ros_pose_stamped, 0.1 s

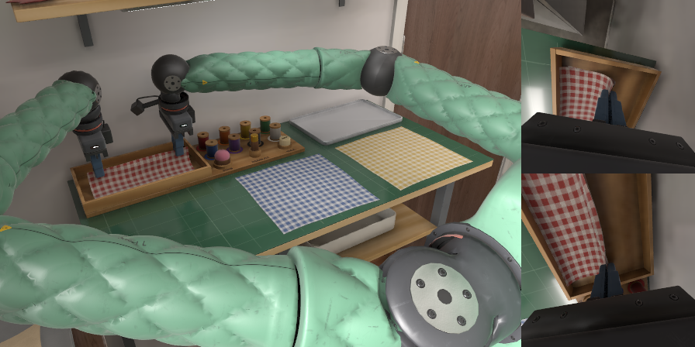R 820 284 60, 16 0 -99, 99 -1 16, 2. L 821 482 61, 17 -1 -99, 99 -2 17, 2. Base. Camera -142 564 574, 75 -40 -52, -49 -87 -4
right_pose: {position: {x: 0.8198, y: 0.2837, z: 0.0595}, orientation: {x: 0.710, y: 0.700, z: 0.059, w: 0.057}}
right_gripper: {position: 0.0024}
left_pose: {position: {x: 0.8212, y: 0.4816, z: 0.0611}, orientation: {x: 0.711, y: 0.699, z: 0.058, w: 0.060}}
left_gripper: {position: 0.0023}
base: {forward: 0.0000, left: 0.0000, turn_left: 0.000}

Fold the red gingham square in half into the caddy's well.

right_pose: {position: {x: 0.8363, y: 0.2841, z: 0.0485}, orientation: {x: 0.710, y: 0.699, z: 0.063, w: 0.063}}
right_gripper: {position: 0.0047}
left_pose: {position: {x: 0.8376, y: 0.4819, z: 0.0498}, orientation: {x: 0.710, y: 0.698, z: 0.062, w: 0.063}}
left_gripper: {position: 0.0046}
